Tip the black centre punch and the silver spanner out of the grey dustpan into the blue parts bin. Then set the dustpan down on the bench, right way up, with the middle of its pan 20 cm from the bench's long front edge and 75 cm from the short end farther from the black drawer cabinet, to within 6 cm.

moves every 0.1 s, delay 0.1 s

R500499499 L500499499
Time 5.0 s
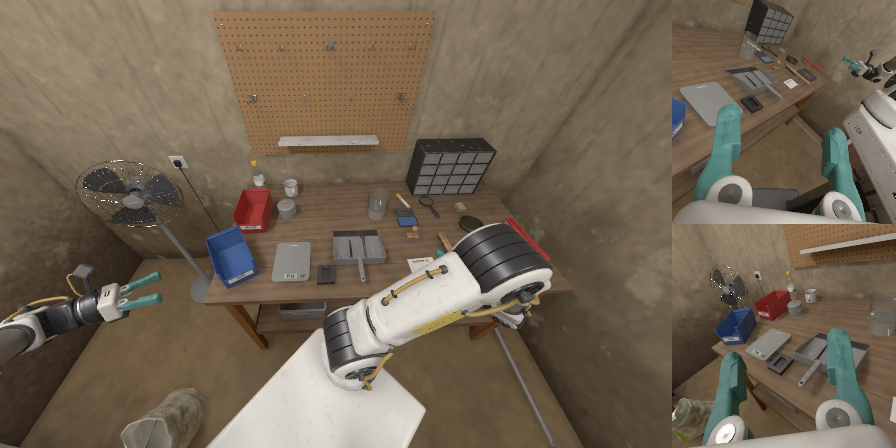C545 R565631342431509571572498570072e556563294 L395622316581520555559477422072e404569244

R497504502498501499500
R493512508496503498500e496499511
R488522517492506497500e492498521
R483530524489509496500e489497524
R480535527486510494500
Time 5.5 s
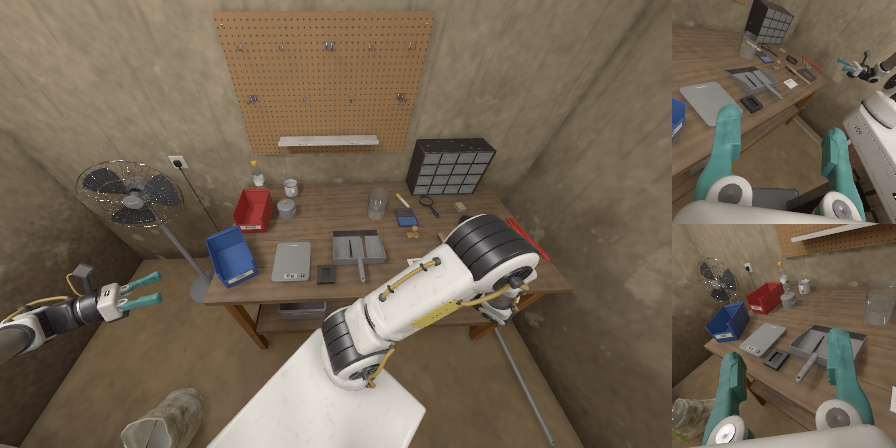C545 R562638347435517574576501566072e554562298 L395622316581520555559477423072e404569245

R480537527485511494500 L499500499
R480537527485511494500
R480537527486511494500
R480537527485511493500
R480537527485511493500
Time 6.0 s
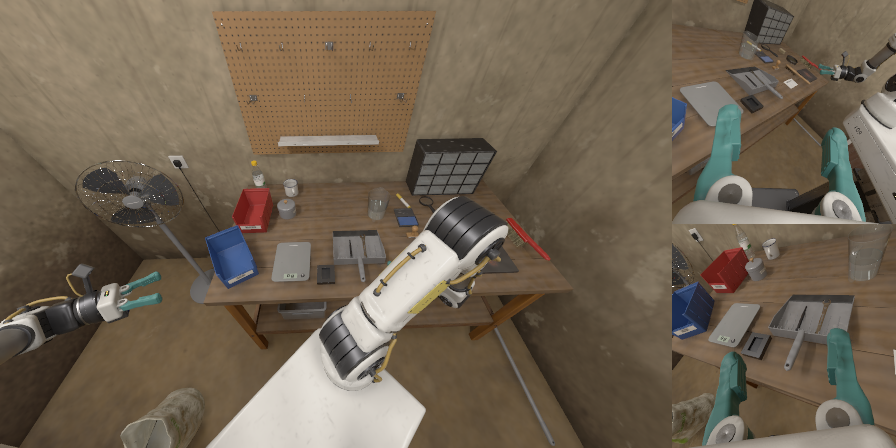C545 R552657362452541578586507550072e550563308 L395622316581520555559476423072e404569244

R480537527485512494500
R480536527486512494500
R480536527486511493500
R480536526485511493500
R480536526485511494500e475515536
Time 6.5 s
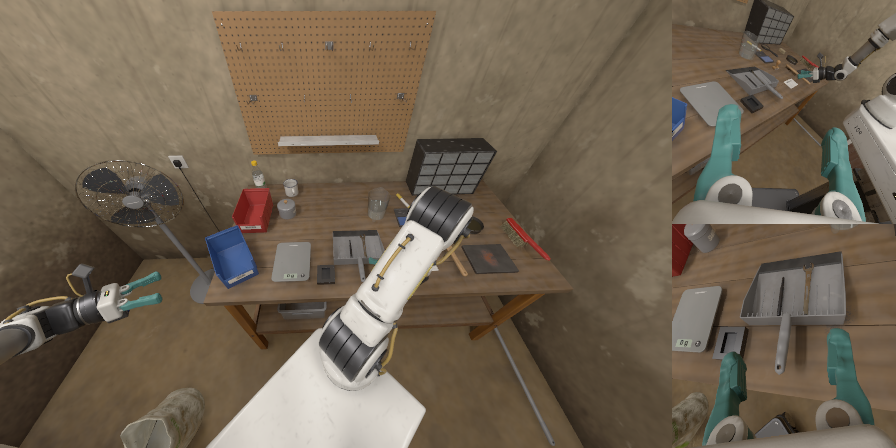C545 R541677376472564571595507531072e545567320 L395622316581520555559476423072e404569244

R480536526485511494500e461517542
R480536526486511494500e450520542
R480536526486512493500e444523538
R482530523488510494500e448523529
R486522517490508495500e461519519
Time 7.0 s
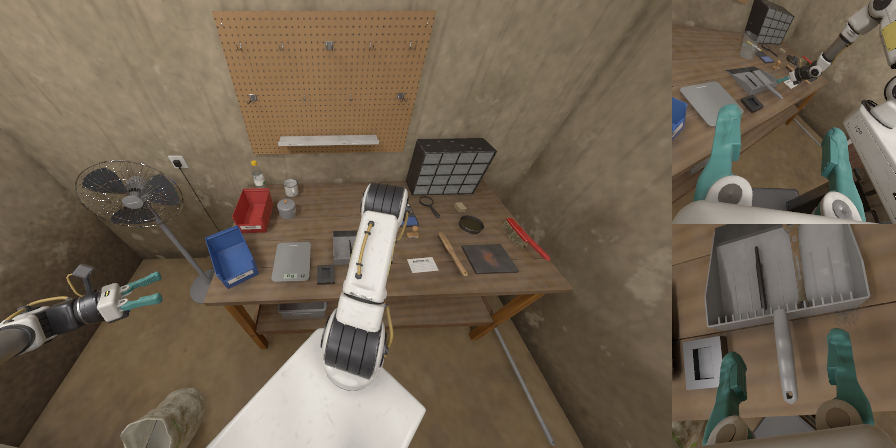C545 R531697390491583556599503511072e526577339 L395622316581520555559476423072e404569244

R491513510494506497500e475513510
R497504504498503498500
hold
hold
hold
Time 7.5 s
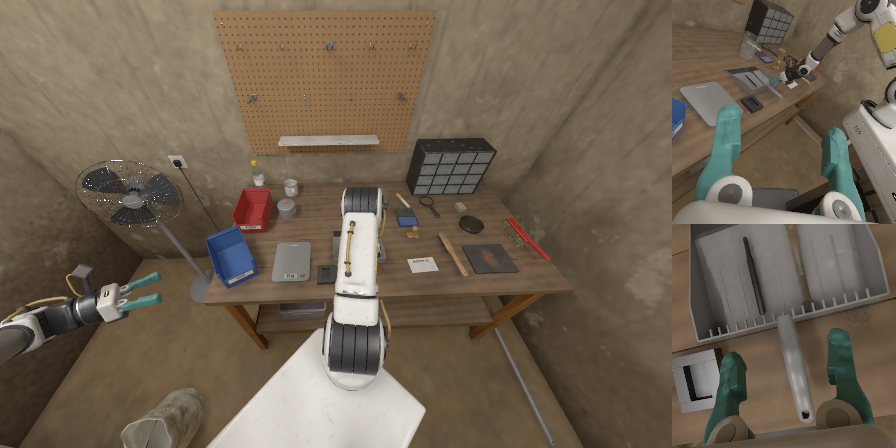C545 R528701394498587550600500505072e515583344 L395622316581520555559476423072e404568244

hold
R500499499
hold
R501498498
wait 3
R500508499500500500497
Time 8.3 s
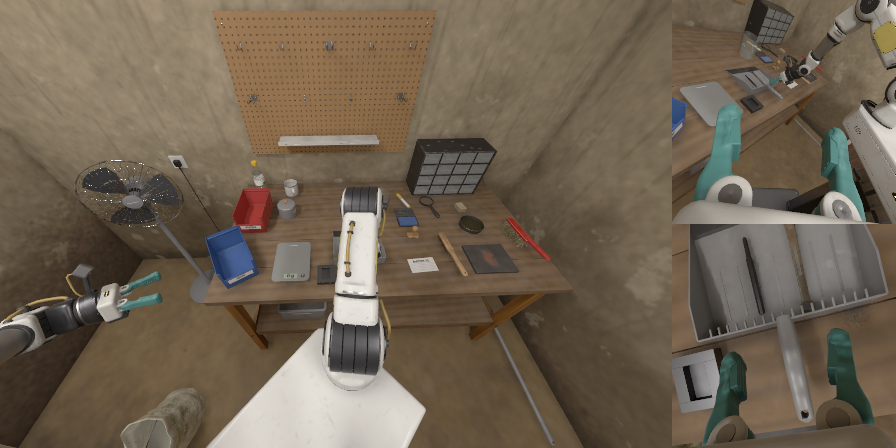C545 R528701394498587550600500504072e515583344 L395622316581520555559476422072e404568244

R500518499500500500491e490518509
R500525499e489526511
R499528500500500500486
R500527500
R500523500500500500496
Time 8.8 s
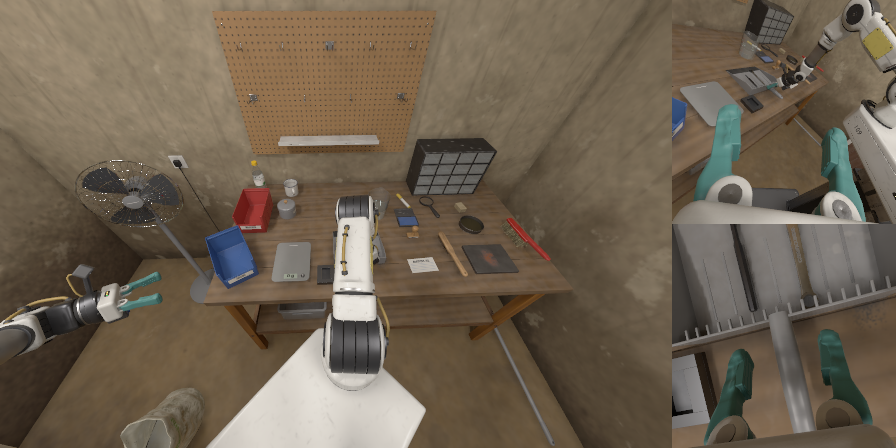C545 R528713394498587550600500504058e513592348 L395622316581520555559476423072e404568244

R500519500
R500515500
R500508499
hold
hold
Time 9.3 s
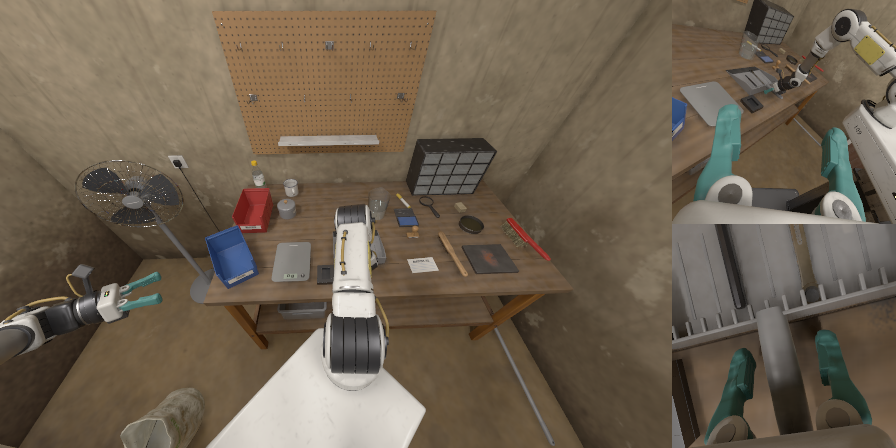C545 R528721395498587550600500504054e512602350 L395622316581520555559476423072e404568244

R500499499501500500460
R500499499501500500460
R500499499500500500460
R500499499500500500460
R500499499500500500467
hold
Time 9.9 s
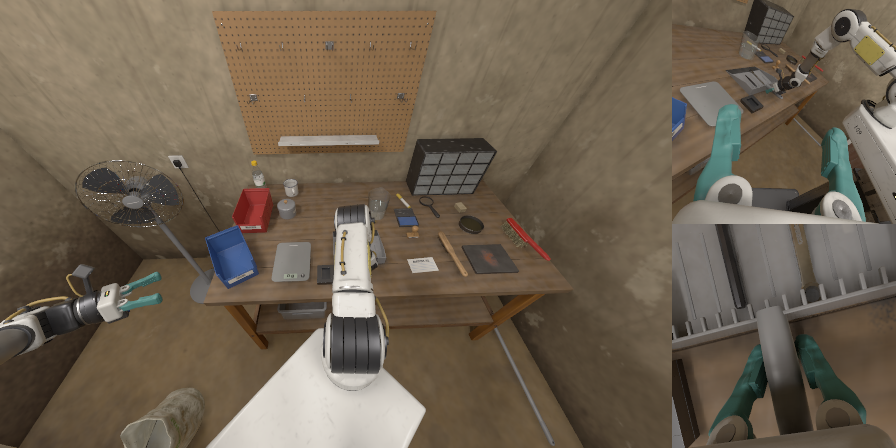C545 R528721395498587550600500504017e512602350 L395622316581520555559476423072e404568244

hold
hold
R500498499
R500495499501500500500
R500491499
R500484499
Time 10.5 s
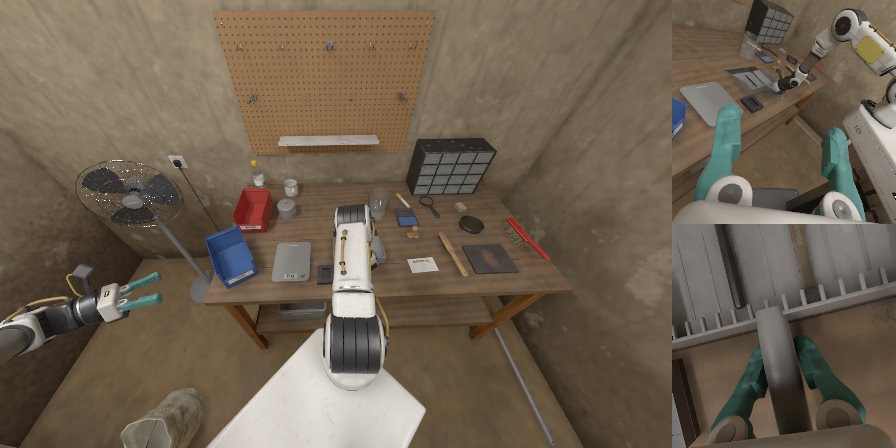C545 R528721394498587549600500504017e512601350 L395622316581520555559476423072e404568244

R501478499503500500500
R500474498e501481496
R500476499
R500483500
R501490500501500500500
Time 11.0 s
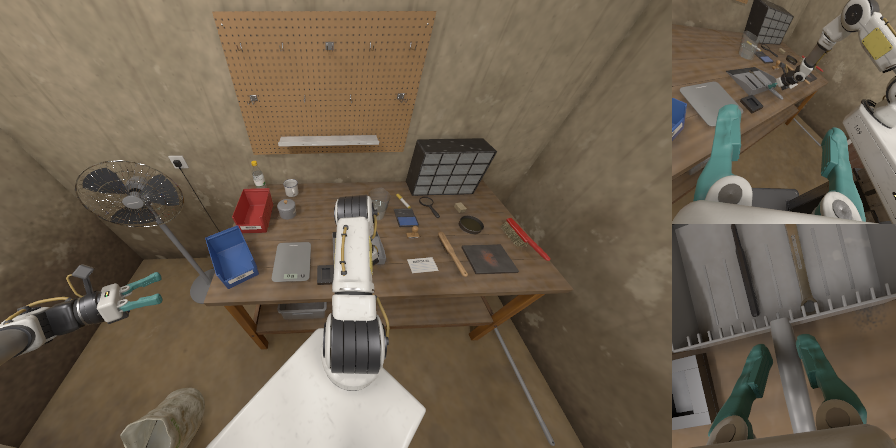C545 R528710395498586551600500504023e512592349 L395622316581520555559476422072e404569244

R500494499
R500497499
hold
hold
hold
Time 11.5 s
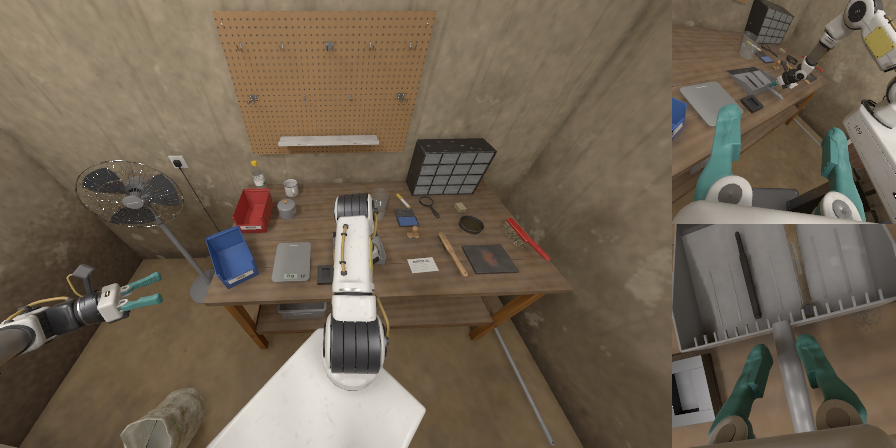C545 R528709395498586551600500504019e512590348 L395622316581520555559476423072e404569244

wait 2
R500499499500500500540
R500499499500500500540
R500499498500500500540
R500499498500500500540
R500498499501500500532
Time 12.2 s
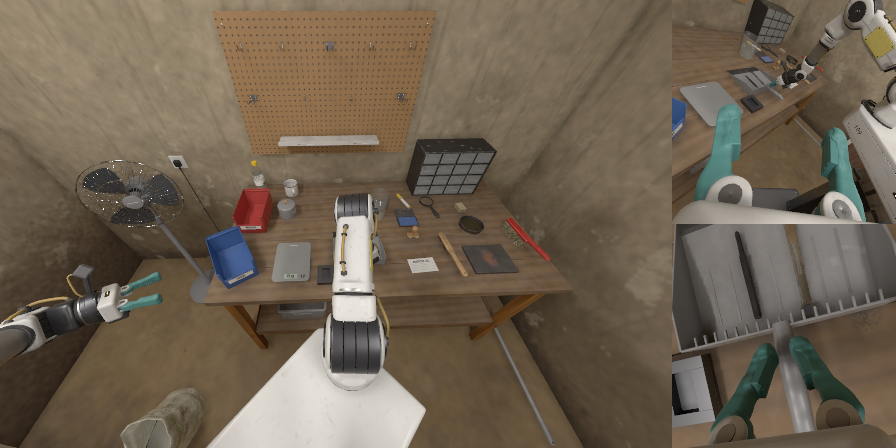C545 R528709395498586551600500504024e512590348 L395622316581520555559476423072e404569244

hold
R500499499500500500500
hold
R500503497
R500511495499500500500
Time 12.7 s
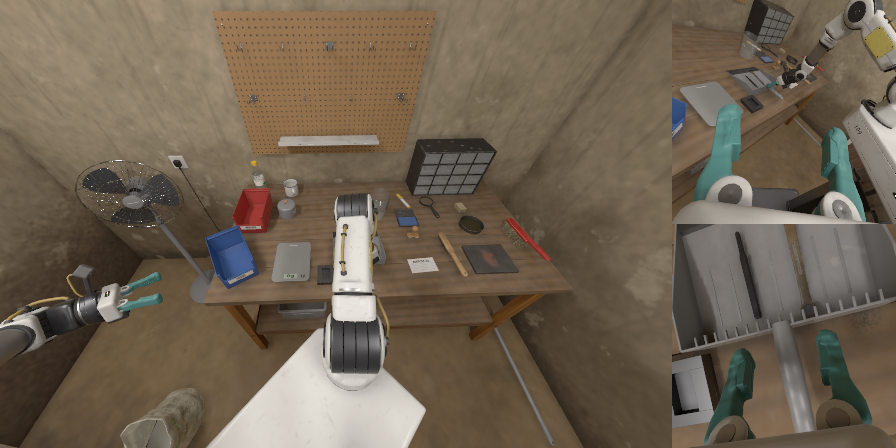C545 R528709395498586551600500504056e512590348 L395622316581520555559476423072e404569244

R499518494
R499522495499499500500
R500521497
R500518498
R500512499
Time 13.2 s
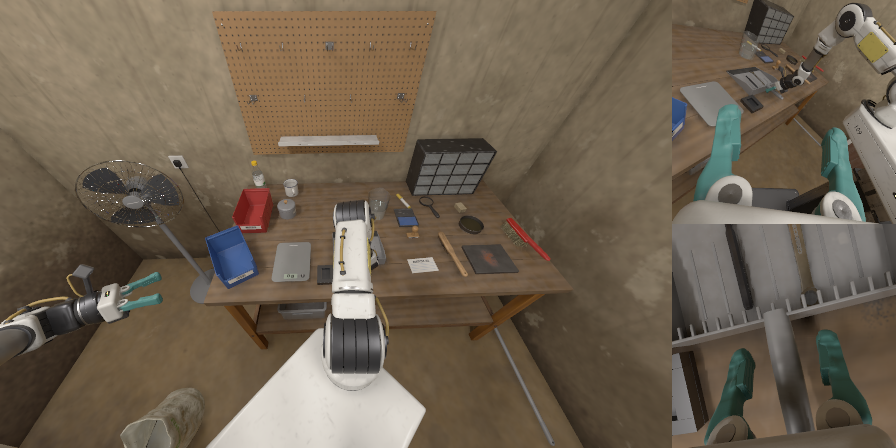C545 R528718393497587550600500505056e511599350 L395622316581520555559476423072e404569244

hold
hold
R500499499500500500460
R500500499500500500460
R500499499501500500460
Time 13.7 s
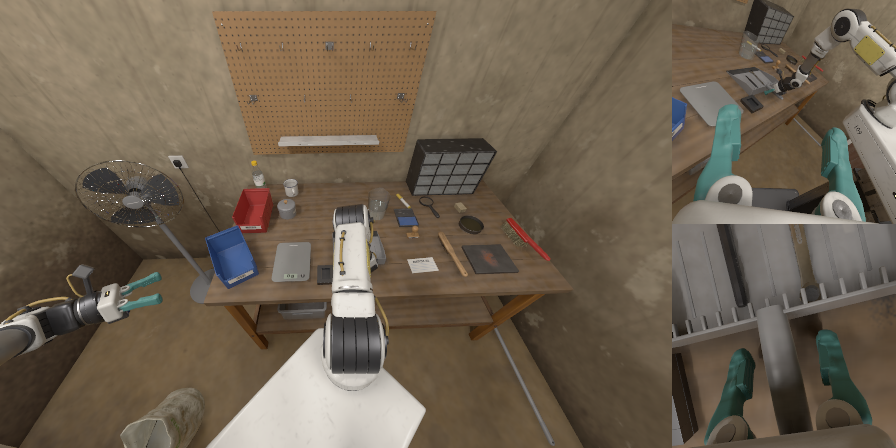C545 R528721393497587549600500505056e511602350 L395622316581520555559476423072e404569244

hold
R500499499501501500461
hold
hold
R500496499e503496499
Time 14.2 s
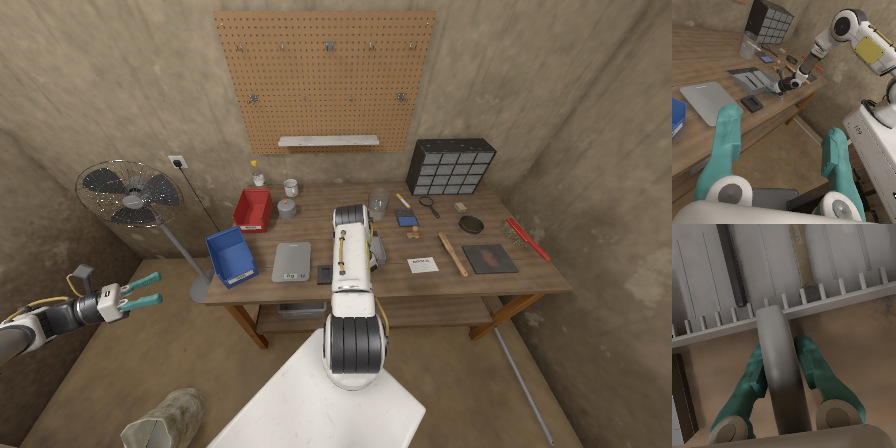C545 R528721393498587550600500505017e511602350 L395622316581520555559476423072e404569244

R500492499501500500500e503494499
R500484500
R501478500
R500474499503500500500
R500475498
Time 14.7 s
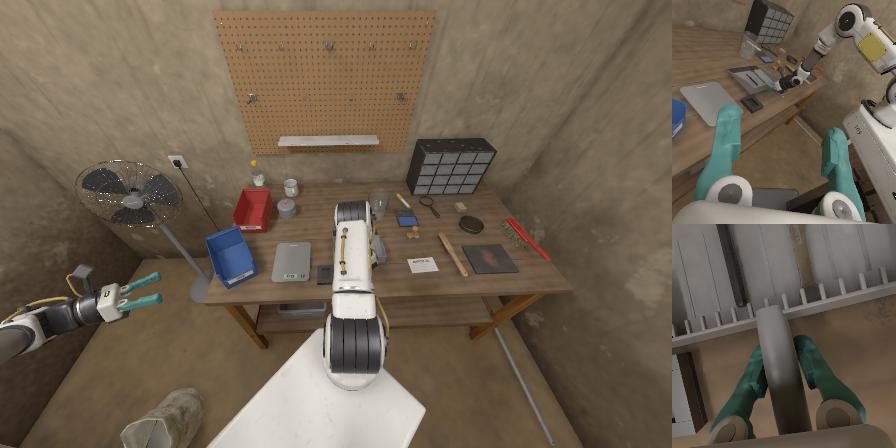C545 R528716393498587549600500505017e512597349 L395622315581520555559476422072e404568243

R500481499
R500488500
R500493500
hold
hold
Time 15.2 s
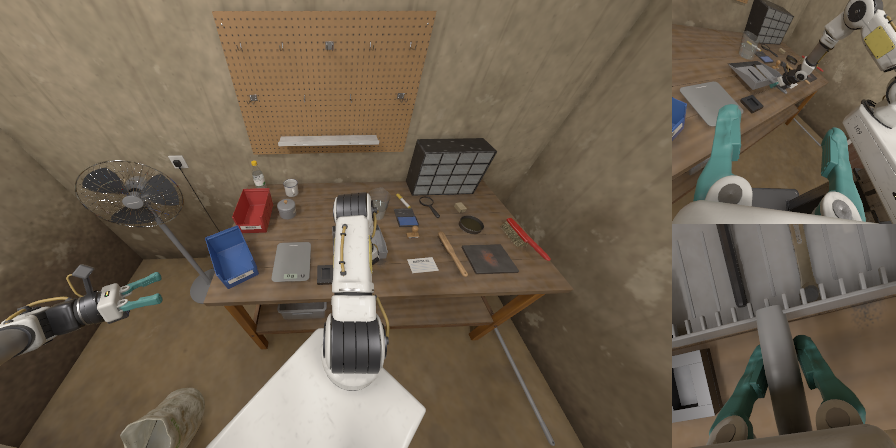C545 R528709393498587550600500505017e511590347 L395622316581520555559476423072e404569244

R497495497503499500500
R492492495504498500500
R484487493503496499500
R477484490502494498500e474488494
R468477489503491498500e469483490
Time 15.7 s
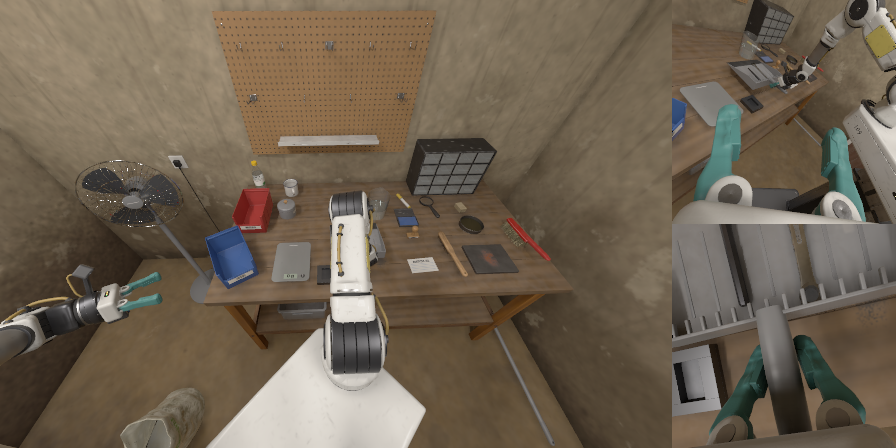C545 R525707392497586551600499508017e508588347 L395622316581520555559476423072e404568244

R461472489503489498500e465479486
R456468491502487499500e467474481
R454466493502486499500
R452464496502484500500
R452463498501482501500
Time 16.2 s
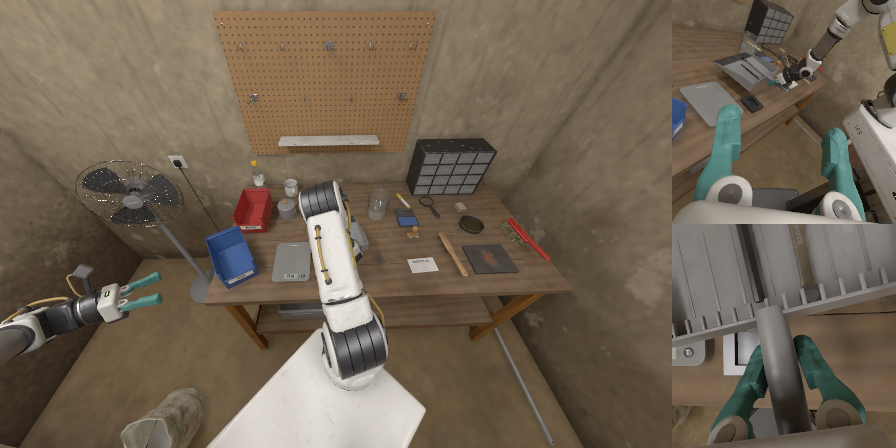C545 R505693387489585552596495528017e493576338 L395622316581520555559476422072e404568244

R451468498501481501500
R451474498501481501500
R451482497500480501500
R453487497500480501500
R455492497500481502500e506501503
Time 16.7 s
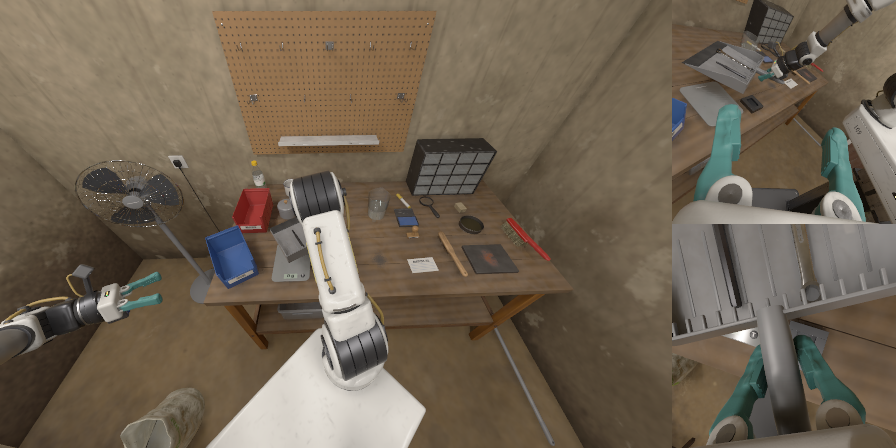C545 R480680386473586543581496558017e493564329 L395622316581520555559476422072e404568244

R457497496499482501500e507505507
R463500496499484501500e503508508
R470500497500487501500
R480499498500492502500
R488498499500495502500
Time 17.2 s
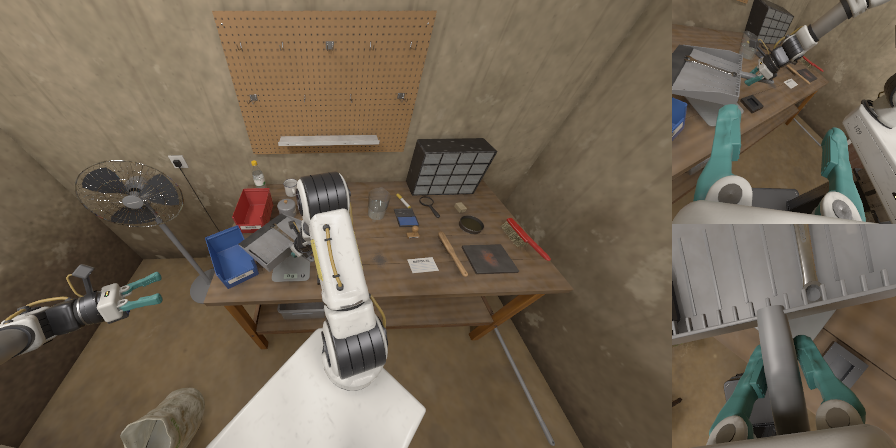C545 R460680383463588530560498580017e494566331 L395622316581520555559476423072e404568244

R495497499
hold
R500497500
hold
hold
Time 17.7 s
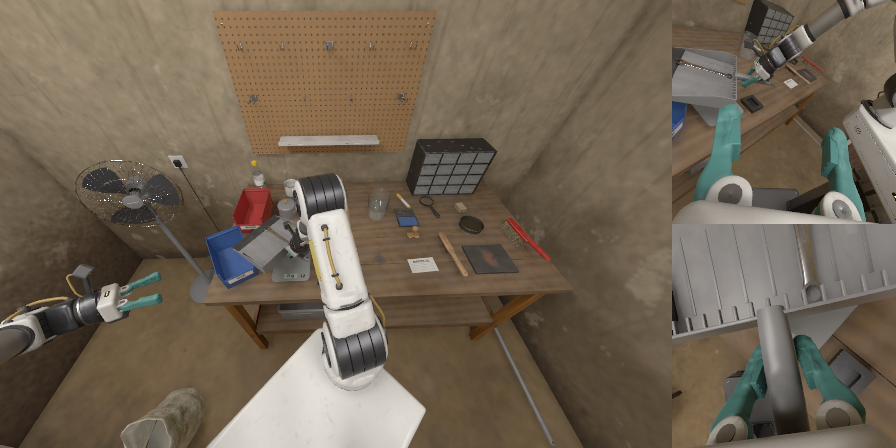C545 R457680383461588528556499583017e493567332 L395622316581520555559476423072e404568244

hold
hold
R500496500
hold
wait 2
R498491500502500498500
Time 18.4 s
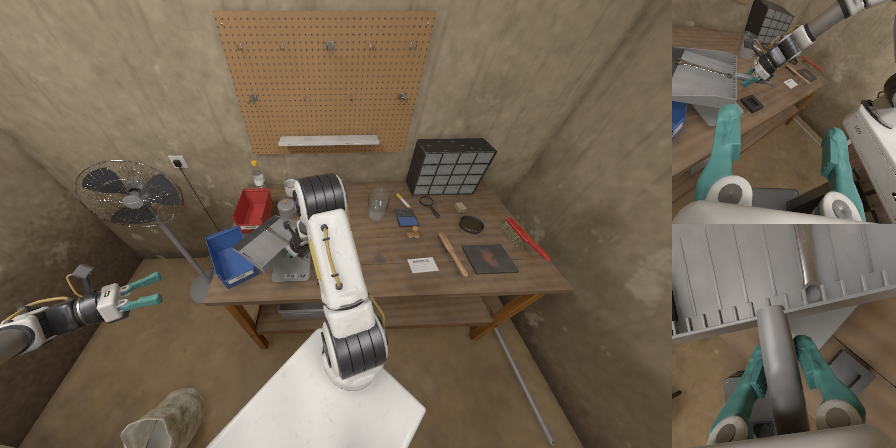C545 R457680383461588528556499583017e493567332 L395622316581520555559476423072e405568244

R497484500502499495500
R494475500503498491500
R493470499506499487500
R490470498510499486500
R489475496514498488500
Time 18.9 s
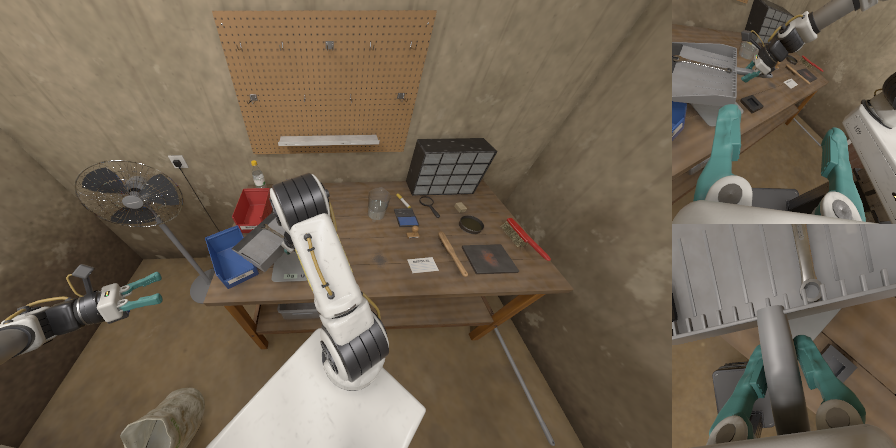C545 R455673383474592530554488583017e483562321 L395622316581520555559476422072e404568243

R490478496515497489500
R492480496514497490500
R490479499509498490500
R488477503504498490500
R486477506500499490500
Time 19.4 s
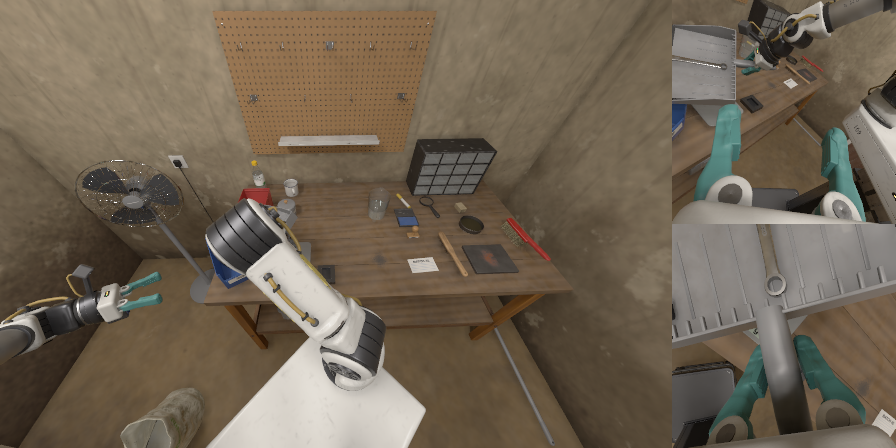C545 R451662382492587548545461580017e467562302 L395622316581520555559476422072e405568244

R487478508497500491500
R487478509496500492500
R487479510495500492500
R486480511494500492500
R485481511494499492500e488523514
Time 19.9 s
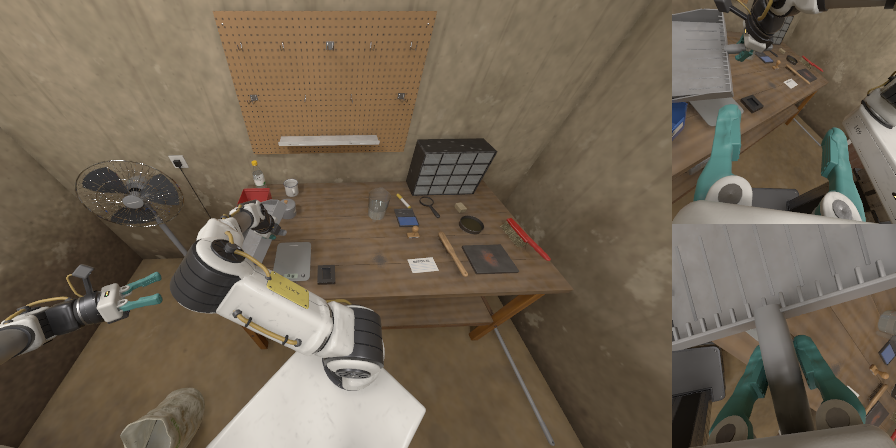C545 R444652386509591541537459583017e455572294 L396622316581520555559476423072e405568244

R484482511494500491500
R484483510495500492500
R488485508496500493500e494522520
R492488506497500495500
R496493503
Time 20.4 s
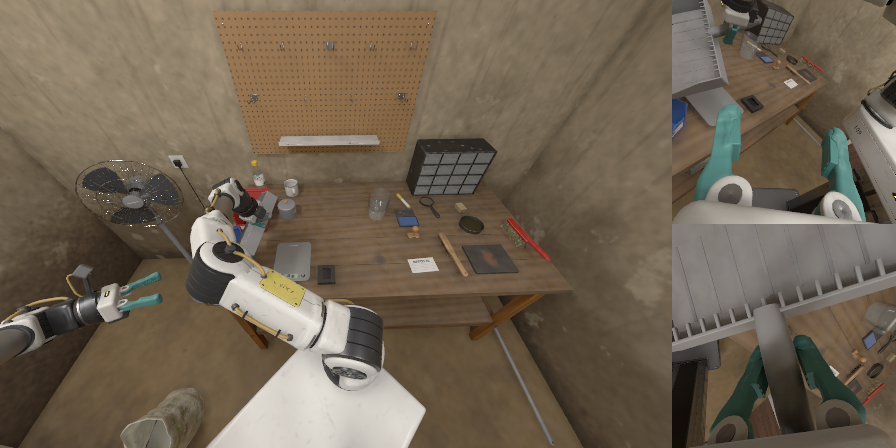C545 R436643392524592530530463588017e451583302 L396622316581520555559476423072e405568244

R499497501500500499500
hold
hold
hold
hold
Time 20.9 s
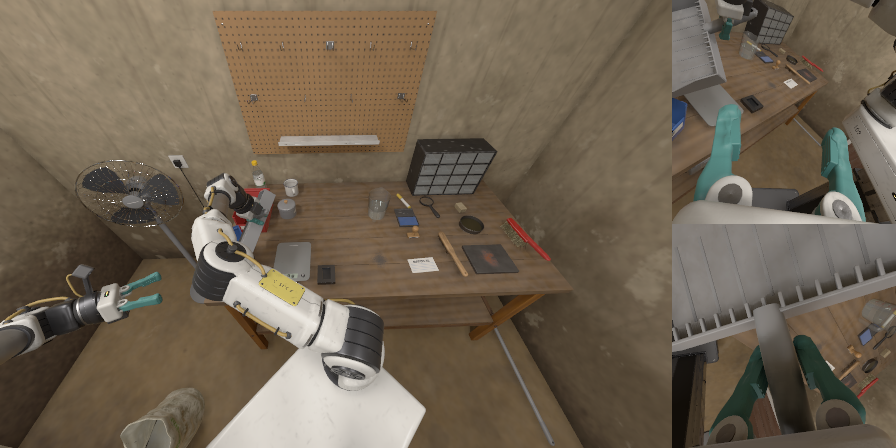C545 R434642393527592529529464589017e451586305 L396622316581520555559476422072e405568244

hold
R502499499
hold
hold
hold
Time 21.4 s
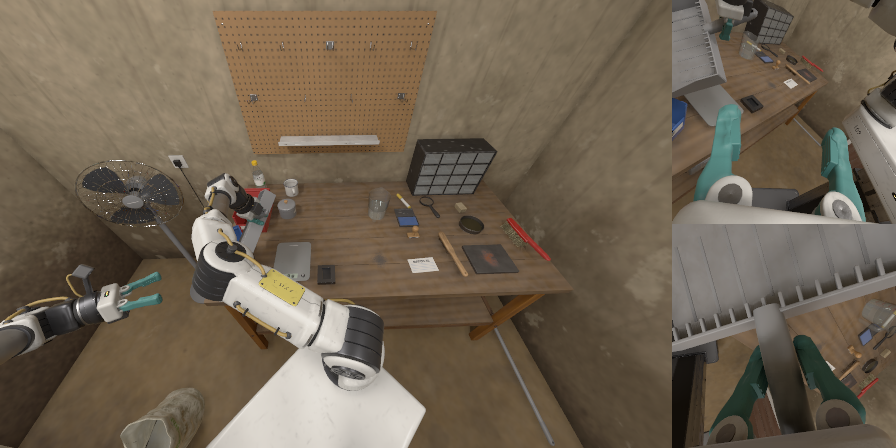C545 R434642393527592529529464589017e451586305 L396622316581520555559476422072e405568244

R509498494501502505500
R518498488501505510500
R528499484501508514500
R535502483501510514500
R541509484502512514500
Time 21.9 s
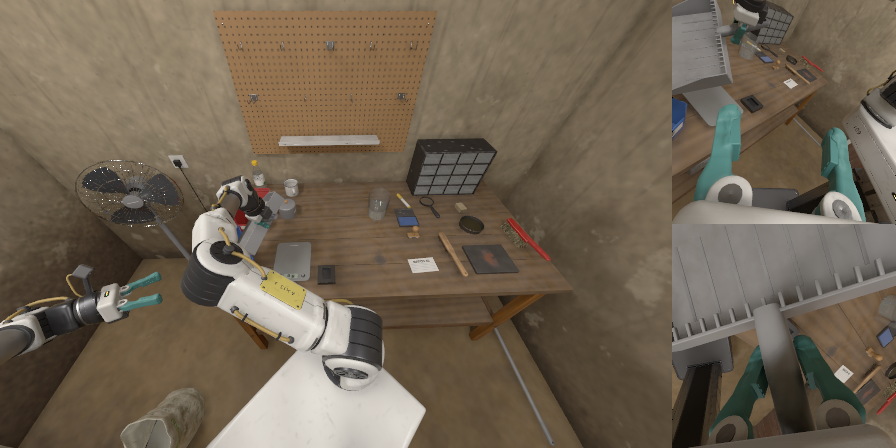C545 R443643388516595528541468585017e453579299 L396622315581520555559476422072e405568244

R543516488502513513500
R545522492503514511500
R546527495503514509500
R547529496503514508500
R546529497503514508500
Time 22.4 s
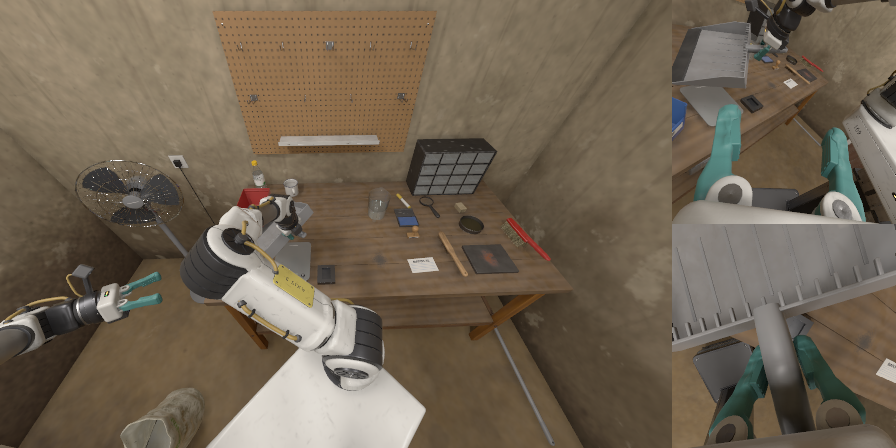C545 R465654384503595531566475571017e459569298 L395622316581520555559476422072e405568244

R546529497503514508500
R546529497503513508500
R545529496503513508500
R545530496503514508500
R544530496503513508500e521509535
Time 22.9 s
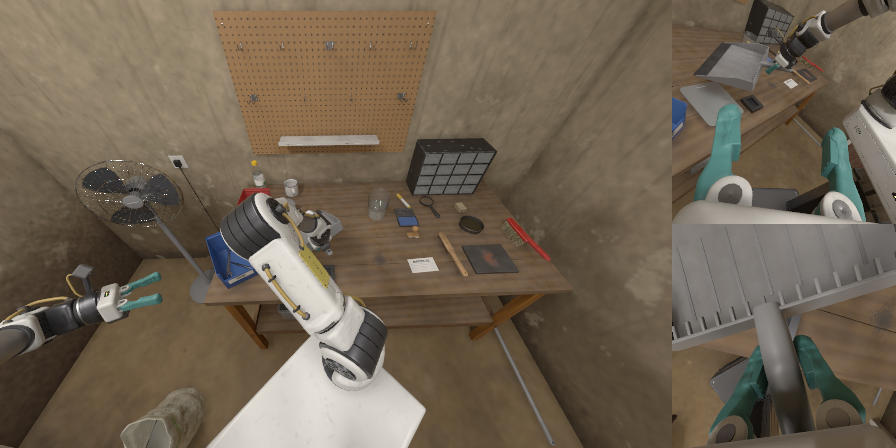C545 R488671383498594535584482552017e469565312 L395622316581520555559476423072e405568244

R545530496504513508500e511520534
R545531496504513508500
R543531496504513508500
R543532496504513508500
R544532496504513507500
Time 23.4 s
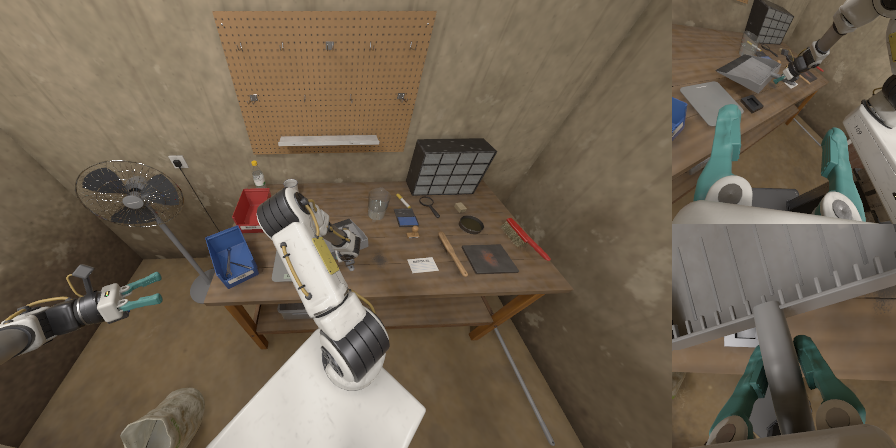C545 R511688382494591541595493529017e476576330 L395622316581520555559476423072e404568244

R544532496504512507500
R544532496504511506500
R543532496504510505500
R542532496504509504500
R538529497505507503500
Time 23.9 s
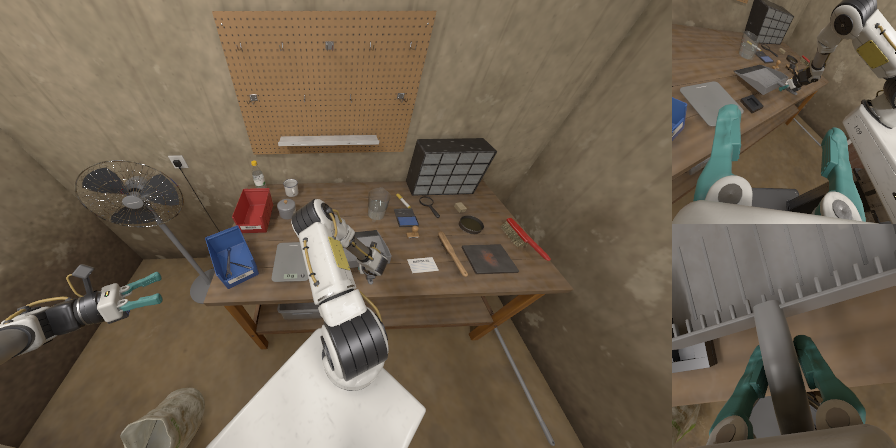C545 R533706380494588546600502509017e487596345 L395622316581520555559476423072e404568244

R533525497504505502500
R522520498503503501500
R512516498
R504513499502500500500
R500511500502500500500
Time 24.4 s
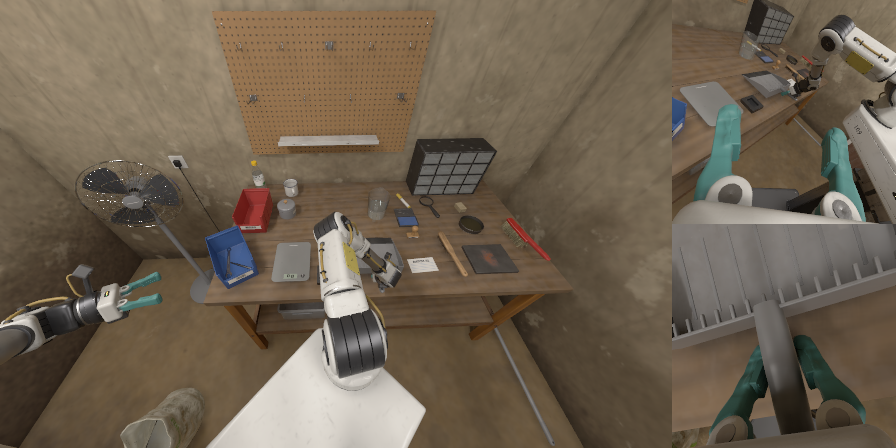C545 R546718379495587550600504502017e499611350 L395622316581520555559476423072e404569244

R499506500
hold
R500499498
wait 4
R499498499
hold
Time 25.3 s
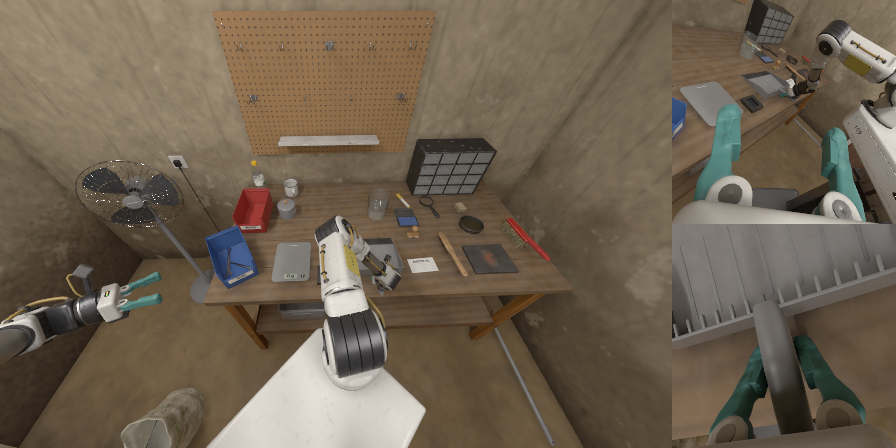C545 R546721380495586551600504502016e500615350 L395622316581520555559476423072e404569244

hold
hold
R500499499500500500538
hold
hold
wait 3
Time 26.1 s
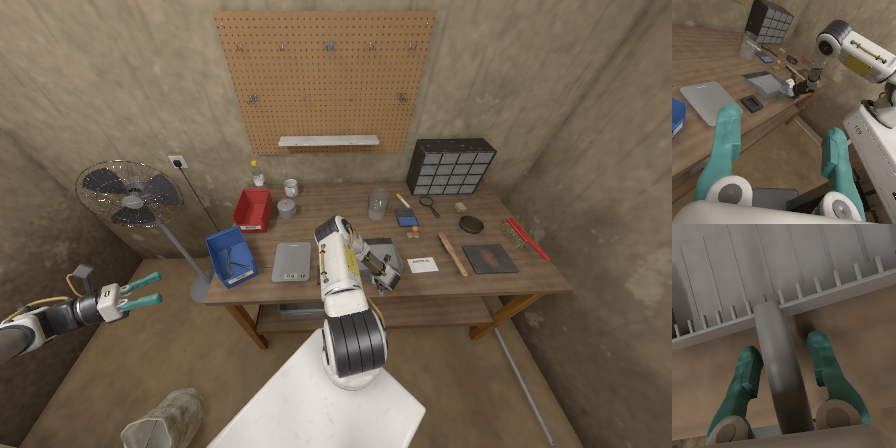C545 R546721380495586551600504502052e500614350 L395622316581520555559476423072e404569244

R500492498500499499504
R500480498e497483500 Le500501501
R500465498501499498509
R500452497502498498500
R500449496502498498505
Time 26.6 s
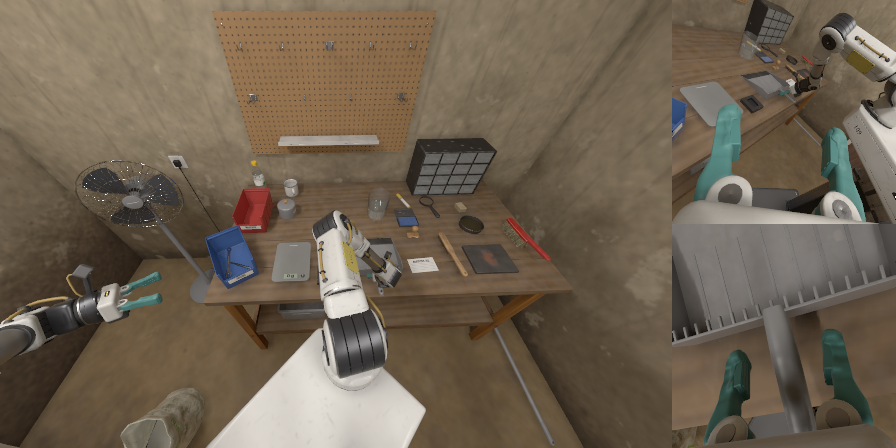C545 R546713379497586551600503503067e498608350 L395622316581520555559476422072e404568244

R500457497501498499500
R500472498501499499500
R500487499
hold
hold
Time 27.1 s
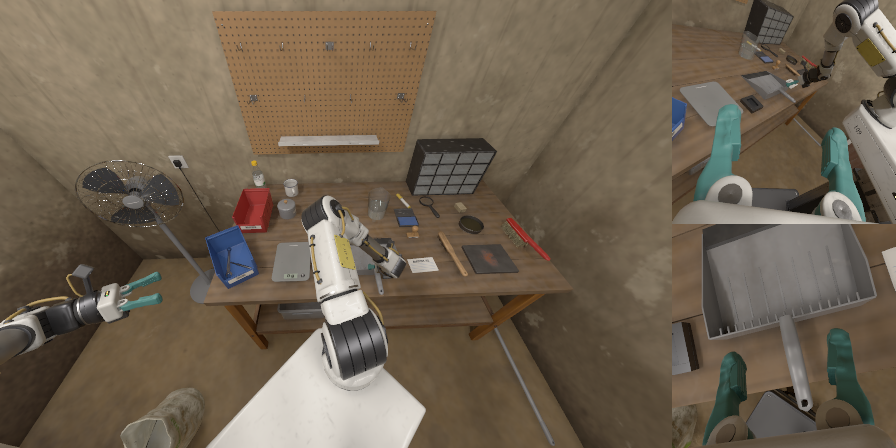C545 R546696379498585553600500505072e493594347 L395622316581520555559476422072e404569244

hold
hold
hold
hold
hold
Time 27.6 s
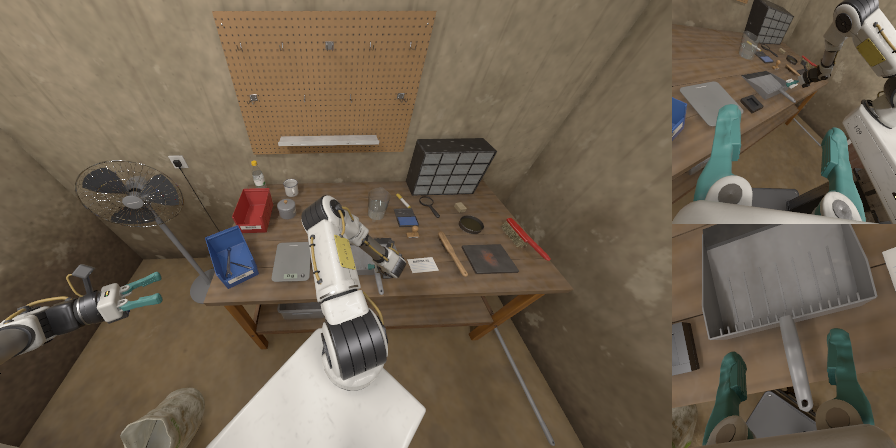C545 R546696379498585553600500505072e493594347 L395622316581520555559476423072e404568244

hold
hold
hold
hold
hold
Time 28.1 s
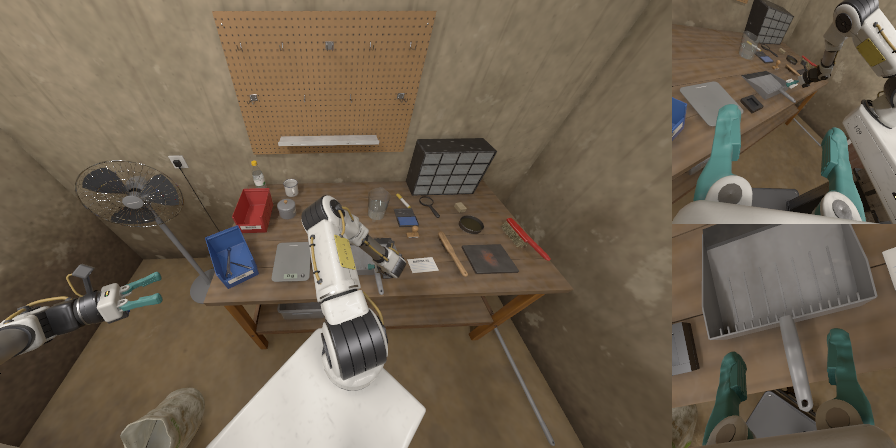C545 R546696379498585553600500505072e493594347 L395622316581520555559476423072e404568244

done
